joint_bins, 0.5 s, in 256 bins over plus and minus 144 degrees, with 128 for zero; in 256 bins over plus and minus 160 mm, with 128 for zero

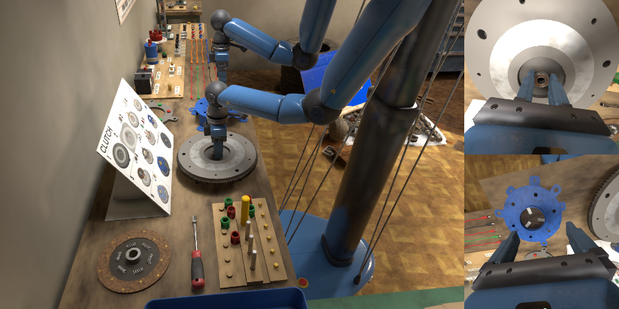R joints 22 -1 114 0 -113 -22, 395 -342 200, 0 0 -100, 0 100 0, 94. L joints -36 13 75 0 -87 38, 430 -41 75, 0 -1 -100, -3 100 -1, 30. Torso joints 831. Base. Camera 478 809 742, -9 -78 -63, -99 10 1

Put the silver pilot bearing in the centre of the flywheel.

128 128 128 128 128 128 255 128 128 129 128 126 128 122 128 128 128 128
